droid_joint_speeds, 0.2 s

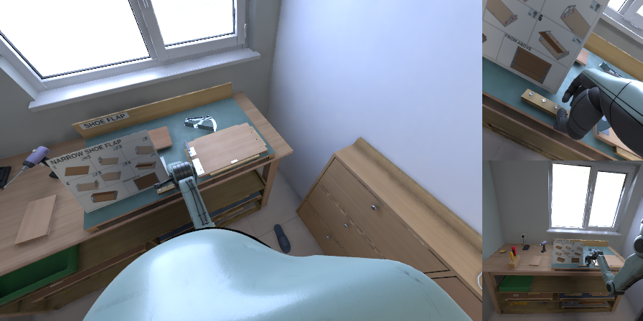R joints -1 10 101 8 -74 4, 640 63 74, 0 17 -98, 100 0 0, 7, tips 22 38 129, 24 75 131, 8 52 89, -13 49 79. Torso joints 752. Base. Head -26 54. Camera 96 -33 863, 53 -26 -80, -44 -90 0

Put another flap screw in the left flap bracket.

[-0.08, -0.02, -0.08, -0.05, 0.11, 0.07, 0.94, 0.000, 0.000, 0.000, 0.000, 0.000, 0.000, 0.000, 0.000, 0.000, 0.000, 0.000, 0.000, 0.000, 0.000, 0.000, 0.00, 0.00, 0.00]
